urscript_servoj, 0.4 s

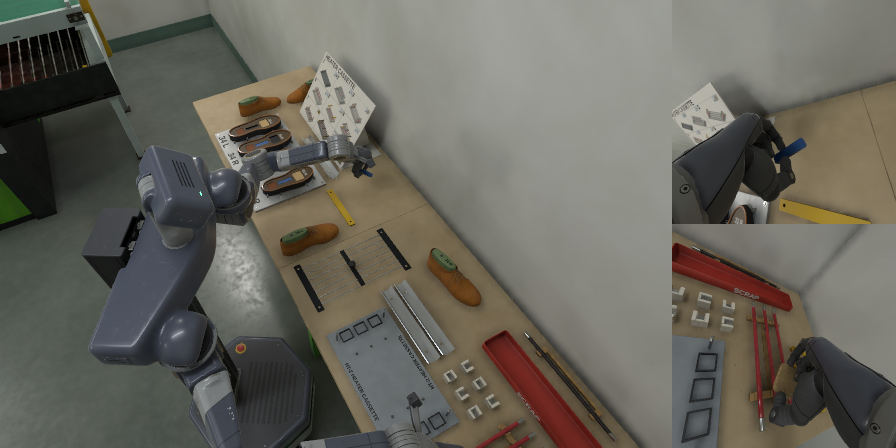R joints 52 95 -106 67 86 -41 24, 650 -358 968, 3 0 -100, 100 -4 3, 26, tips 16 19 106, 16 76 107, 7 44 68, -10 41 60, -22 41 55. L joints 83 69 -69 96 36 -91 55, 445 545 1005, 2 3 -100, -53 -85 -3, 3, tips 18 -34 106, 19 -59 108, 6 -43 69, -10 -41 61, -22 -40 55. Torso joints 587. Base. Camera 430 -559 2129, -5 61 -79, 100 5 -2
servoj([0.9045, 1.6631, -1.8493, 1.1722, 1.5038, -0.7131, 0.4216]) # right
rq_move(185) # right
set_thumb([0.016, 0.019, 0.106]) # right
set_index([0.016, 0.076, 0.107]) # right
set_middle([0.007, 0.044, 0.068]) # right
set_ring([-0.010, 0.041, 0.060]) # right
set_little([-0.022, 0.041, 0.055]) # right
servoj([1.4565, 1.1992, -1.1973, 1.6688, 0.6204, -1.5868, 0.9664]) # left
rq_move(248) # left
set_thumb([0.018, -0.034, 0.106]) # left
set_index([0.019, -0.059, 0.108]) # left
set_middle([0.006, -0.043, 0.069]) # left
set_ring([-0.010, -0.041, 0.061]) # left
set_little([-0.022, -0.040, 0.055]) # left
set_torso([0.587])
set_base([0.000, 0.000, 0.0000])

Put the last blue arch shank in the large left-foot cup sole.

servoj([0.8993, 1.6538, -1.8473, 1.1534, 1.5126, -0.7136, 0.4031]) # right
rq_move(192) # right
set_thumb([0.016, 0.020, 0.106]) # right
set_index([0.016, 0.074, 0.107]) # right
set_ring([-0.010, 0.041, 0.061]) # right
set_little([-0.021, 0.041, 0.055]) # right
servoj([1.4457, 1.2021, -1.1992, 1.6667, 0.6169, -1.5918, 0.9735]) # left
rq_move(254) # left
set_thumb([0.017, -0.035, 0.106]) # left
set_index([0.019, -0.057, 0.107]) # left
set_middle([0.006, -0.043, 0.068]) # left
set_ring([-0.010, -0.041, 0.062]) # left
set_little([-0.021, -0.040, 0.056]) # left
set_base([-0.039, 0.043, -0.0012])
